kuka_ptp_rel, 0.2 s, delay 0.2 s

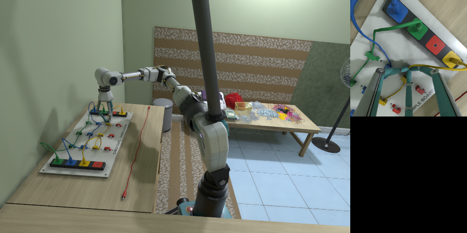R joints 143 81 -118 114 98 -94 -143, 546 -467 25, 0 0 -100, -100 10 0, 0, tips 0 -7 200, 6 5 200, -4 3 200. Torso joints 141. Base. Camera 466 719 732, -25 -83 -49, -97 24 8

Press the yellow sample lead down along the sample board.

PTP_REL {A1 -0.04, A2 0.01, A3 0.05, A4 0.02, A5 -0.01, A6 -0.02, A7 0.02}
GRIP(14.2)
SET_thumb({thumb_x 0.0, thumb_y -10.6, thumb_z 1.2})
SET_index({index_x 11.1, index_y 6.1, index_z 1.8})
SET_middle({middle_x -11.1, middle_y 6.5, middle_z 1.8})
